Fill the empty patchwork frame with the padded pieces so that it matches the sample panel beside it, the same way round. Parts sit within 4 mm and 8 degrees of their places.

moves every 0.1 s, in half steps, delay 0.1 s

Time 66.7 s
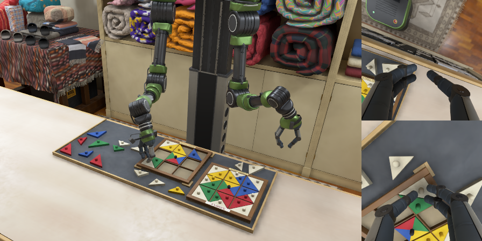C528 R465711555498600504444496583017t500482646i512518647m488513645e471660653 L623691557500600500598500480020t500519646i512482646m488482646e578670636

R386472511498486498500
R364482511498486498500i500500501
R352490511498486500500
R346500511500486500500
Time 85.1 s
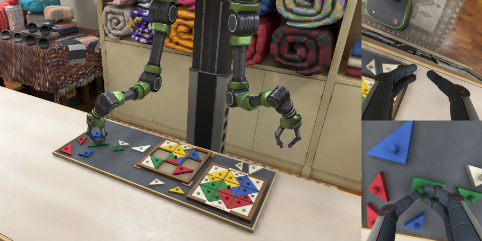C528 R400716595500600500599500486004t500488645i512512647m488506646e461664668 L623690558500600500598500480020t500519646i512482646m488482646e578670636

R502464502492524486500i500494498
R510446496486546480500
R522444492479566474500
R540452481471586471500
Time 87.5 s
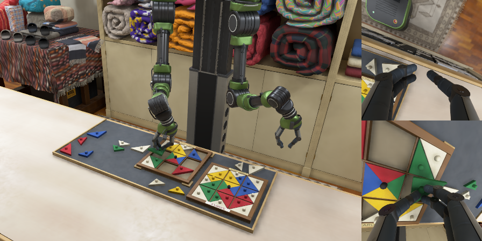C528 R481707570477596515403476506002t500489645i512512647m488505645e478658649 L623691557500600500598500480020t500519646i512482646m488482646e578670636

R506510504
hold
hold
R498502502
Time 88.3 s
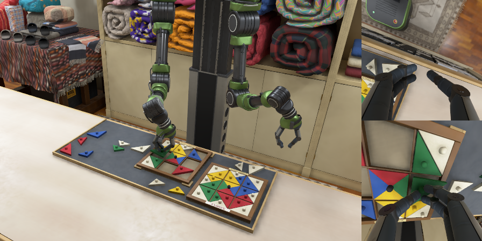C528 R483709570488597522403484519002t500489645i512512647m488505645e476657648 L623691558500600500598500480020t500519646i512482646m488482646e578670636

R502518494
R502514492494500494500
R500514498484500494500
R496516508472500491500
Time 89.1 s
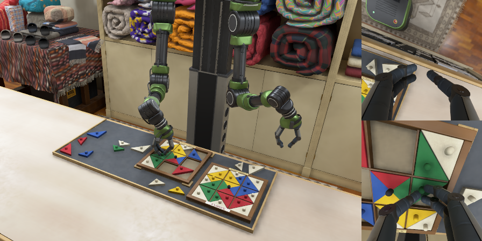C528 R483714571498600504402497521002t500490645i512513647m488505645e474662657 L623690558500600500598500480020t500519646i512482646m488482646e578670636

R498504502
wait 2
Rt500502500i500495499
R498506502t500501500i500498500
Rt500499500i500501500m500501500
R498504502t500498500i500502500m500503500
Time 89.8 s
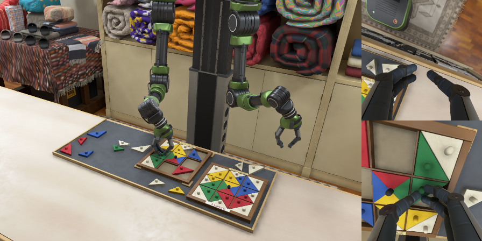C528 R483714571498600501402498521002t500489645i512513647m488505645e474663660 L623690558500600500598500480020t500519646i512482646m488482646e578670636

R494490502t500496500i500504500m500504500
R486474502500502500500t500495500i500505500m500505500
R464460503500504502500t500492500i500506500m500509501
R438456505t500495500i500502500m500509501
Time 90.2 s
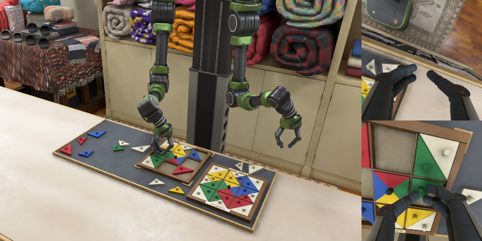C528 R482712571498600501402498521011t500485645i512517647m488509645e474663660 L623691557500600500598500480020t500519646i512482646m488482646e578670636

R404460506500504502500
R380466507500506500500
R356474507500506500500
R342480508500506500500
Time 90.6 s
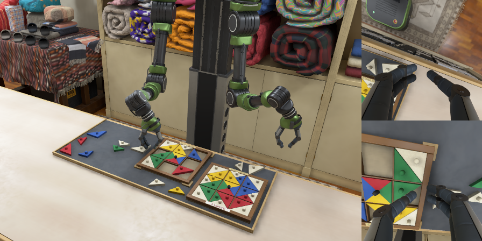C528 R466705571498600501403498524020t500481645i512518647m488517646e470662659 L623691558500600500598500480020t500519646i512482646m488482646e578670636

R334488506500506500500
R334494508500508500500
R334502508500508500500
R334506508500508500500
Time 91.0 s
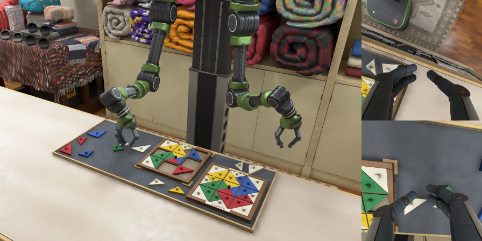C528 R438703572499600501404499528020t500481645i512518647m488517646e459659655 L623691558500600500598500480020t500519646i512482646m488482646e578670636

R336512508498506500500
R340518508498506500500
R352524507
R370530507500504500500
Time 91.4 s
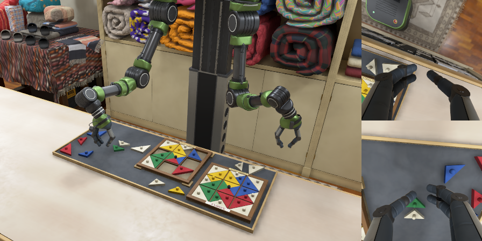C528 R410705573500600501405500532020t500481645i512518647m488517646e446651649 L623690558500600500598500480020t500519646i512482646m488482646e578670636

R396536506500504500500
R424538506
R456528503
R482516502498502502500
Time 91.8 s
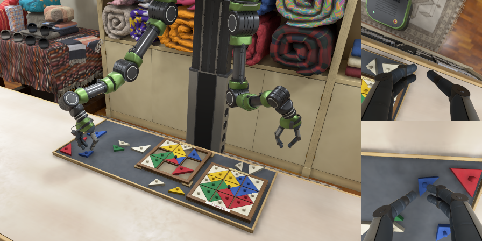C528 R393711573500600501406500534020t500481645i512518647m488517646e433640644 L622690558500600500598500480020t500519646i512482646m488482646e578670636

hold
hold
hold
hold
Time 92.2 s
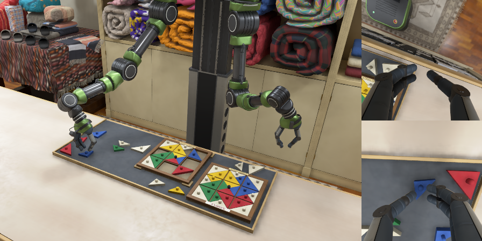C528 R392712573500600500406500534020t500481645i512518647m488517646e431638643 L623690558500600500598500480020t500519646i512482646m488482646e578670636

hold
hold
R502500502
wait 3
R504516504t500504500i500495500m500496500
R504530504i500494500
R504528504t500504500m500496500
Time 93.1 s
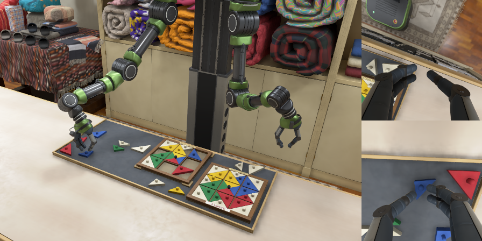C528 R392712573500600500406500534018t500482645i512517647m488517646e431638643 L623690558500600500598500480020t500519646i512482646m488482646e578670636

R502516502t500504500i500494499m500496500
Rt500504500i500494499m500496500
Rt500499500i500499500m500496500
Rt500499500m500495500
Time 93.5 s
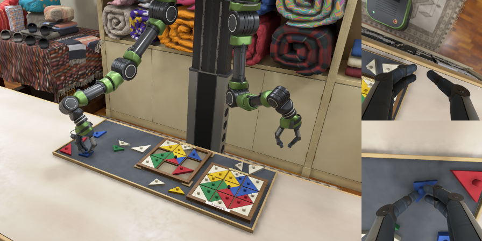C528 R392716574500600500406500534009t500486646i512512647m488512646e431637643 L623690558500600500598500480020t500519646i512482646m488482646e578670636

Rm500495500
Rm500495500
R502500502500496502500t500502500i500499500m500500499
R504482502502484510500t500506498i500496499m500499499
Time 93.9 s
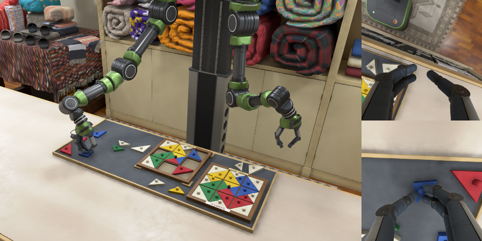C528 R392716574500600500406500534007t500485646i512511647m488506646e431638643 L622690558500600500598500480020t500519646i512482646m488482646e578670636

R508462500502468522500m500499499
R522448494501444534500i500495498
R538446489499424544500
R560456485495406550500i500494498
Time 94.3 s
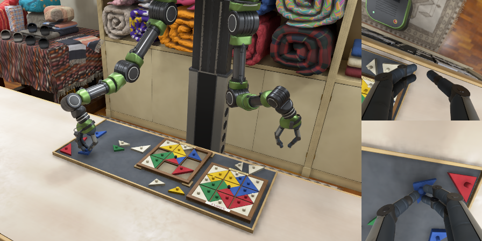C528 R393711573489599500402490519004t500487645i512511647m488505645e435642644 L622690558500600500598500480020t500519646i512482646m488482646e578670636

R578468484491396552500m500499500
R598486486485390548500
R612496489483388542500
R626502497483386532500
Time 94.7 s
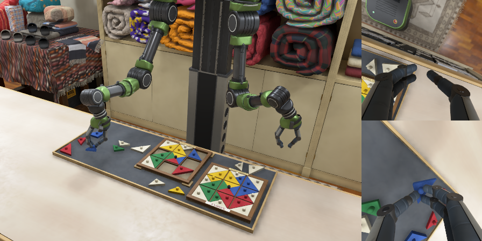C528 R404705570466592481415461465003t500487645i512511647m488505645e451653650 L623691558500600500598500480020t500519646i512482646m488482646e578670636

R636502503487384524500
R648502511490384518500
R656502514494384514500
R660502516498384512500
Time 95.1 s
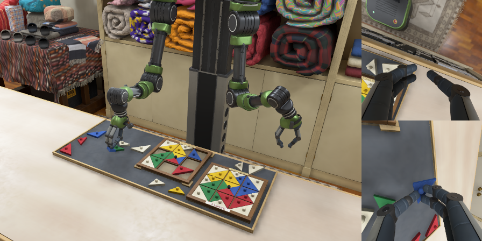C528 R427704569475583451462445426003t500487645i512511647m488504645e465663663 L623690558500600500598500480020t500519646i512482646m488482646e578670636

R660500518502384512500
R661500520506384514500
R659498522510384516500
R661496522512384518500
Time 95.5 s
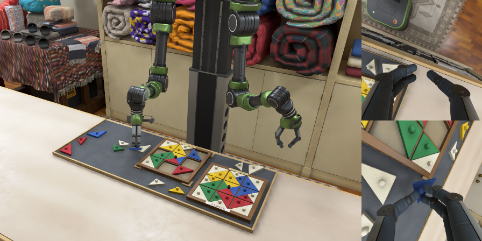C528 R455704571506583444521444420003t500487645i512511647m488504645e473667671 L623691558500600500598500480020t500519646i512482646m488482646e578670636

R661494522514382520500
R661494522513382524500
R657496522509382526500
R645504521505386526500
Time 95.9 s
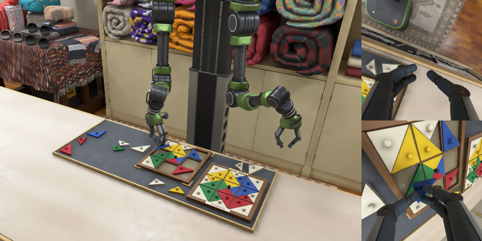C528 R483703575528589464574456450003t500487645i512511647m488504645e478667671 L623691558500600500598500480020t500519646i512482646m488482646e578670636

R630514519501392524500
R602528516498408520500
R574538512496426516500
R542532509496454510500
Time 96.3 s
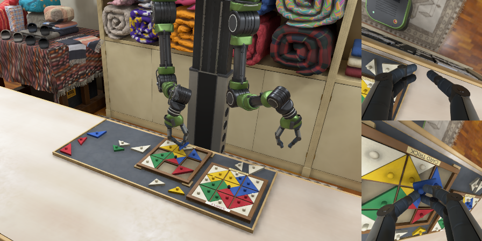C528 R506705578531594485595469506003t500487645i512511647m488504645e485666670 L623691558500600500598500480020t500519646i512482646m488482646e578670636

hold
R504506504498492500500
hold
hold
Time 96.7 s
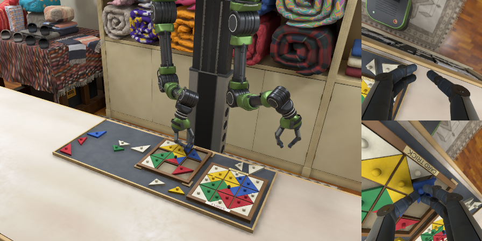C528 R512709579529595490593474526003t500487645i512511647m488504645e486666671 L623691558500600500598500480020t500519646i512482646m488482646e578670636

Rt500502500
hold
hold
R498500502
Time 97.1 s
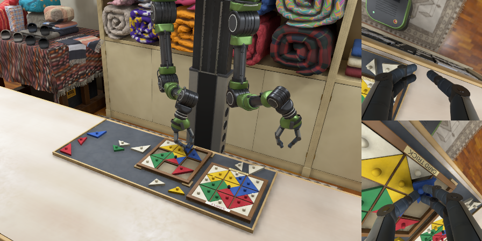C528 R512709579530595490593473526004t500487645i512510647m488504645e486666671 L623691558500600500598500480020t500519646i512482646m488482646e578670636

Rt500504499i500494498m500499500
hold
Rt500503499
hold
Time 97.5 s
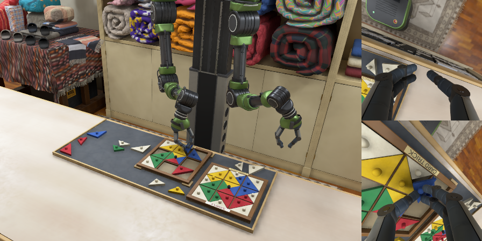C528 R511709579530595490593473526003t500487646i512510647m488504645e486666671 L623691558500600500598500480020t500519646i512482646m488482646e578670636

hold
R500508504496510504500
R502514506494518508500
R496516510494516508500
R492512510498510506500
R494514506506502514500
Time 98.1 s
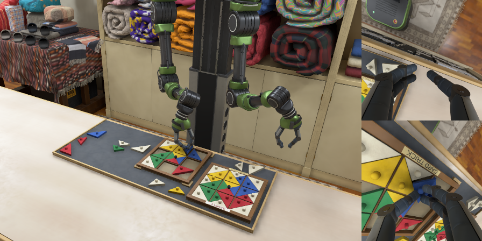C528 R511710580526596486595477520003t500487646i512510647m488504645e486667672 L623691558500600500598500480020t500519646i512482646m488482646e578670636

R502516500515500526500
R512520496521500538500
R516520494521500542500
R512514496517500532500
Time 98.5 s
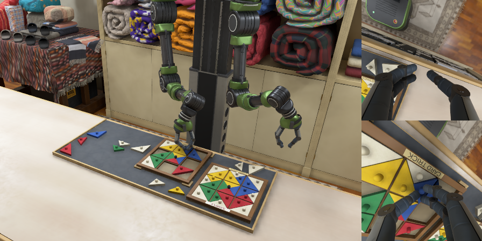C528 R511713580514599492598488518002t500488645i512511647m488504645e489665667 L623691558500600500598500480020t500519646i512482646m488482646e578670636

R506506498508500518500i500492497
R502502502t500503499i500493497
hold
hold
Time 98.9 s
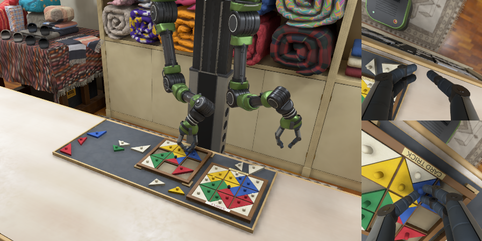C528 R513714579500600499599500517003t500487645i512510647m488504645e494662661 L623691557500600500598500480020t500519646i512482646m488482646e578670636

Rt500503499i500494498
Rt500501500i500497499
R500504502t500501500i500499500
Rt500498500i500502500m500502500
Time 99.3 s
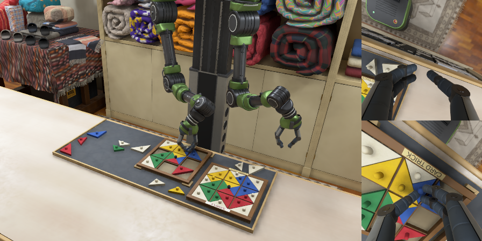C528 R513714579500600499599500517003t500487646i512510647m488504645e494662661 L623691558500600500598500480020t500519646i512482646m488482646e578670636

Rt500497500i500503500m500503500
R496496502500502500500t500496500i500504500m500505500
R494482502500504498500t500493500i500507500m500511501
R480466504500508498500i500507500m500511501
R460458509500512498500t500498500i500504500
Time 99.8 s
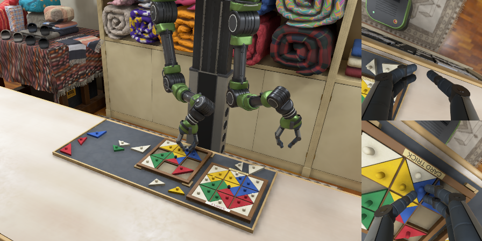C528 R512713579500600499599500516015t500481646i512516647m488511646e494662661 L623691558500600500598500480020t500519646i512482646m488482646e578670636

R432460516500516500500
R406466520500520500500m500502500
R385474525500524500500t500501500
R369480527500526500500
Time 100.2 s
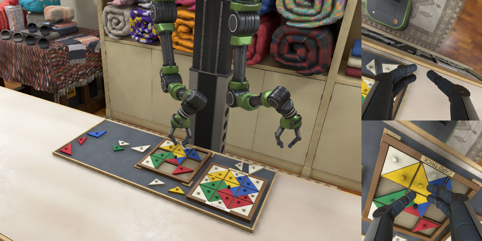C528 R501706581501600499600499506020t500480646i512518647m488517646e490663663 L623691558500600500598500480020t500519646i512482646m488482646e578670636

R355488531500528500500
R345494534502528500500
R339500534502530502500
R339506534502530502500
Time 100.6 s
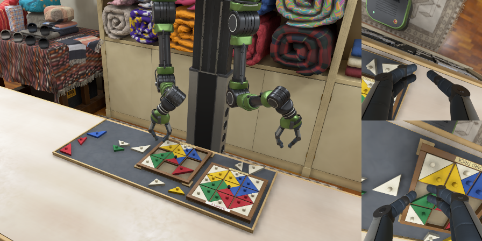C528 R476703586501600499599499490020t500481646i512518647m488517646e482666668 L623691558500600500598500480020t500519646i512482646m488482646e578670636

R343510532500530502500
R349516531500530502500
R363522531500528502500
R377528527500524502500
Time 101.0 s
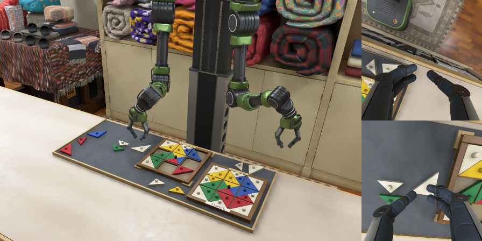C528 R450705591501600500596499472020t500481646i512518647m488517646e476667671 L623691558500600500598500480020t500519646i512482646m488482646e578670636

R398532522500520502500
R422536516500516502500
R450532511500512502500
R474522507
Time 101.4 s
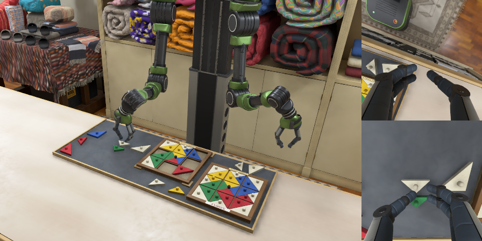C528 R433710594501600500592499461020t500481646i512518647m488517646e471666671 L623690558500600500598500480020t500519646i512482646m488482646e578670636

R490510504
hold
hold
R500516504t500504500i500496500m500497500
R498528504t500505500i500495500m500496500
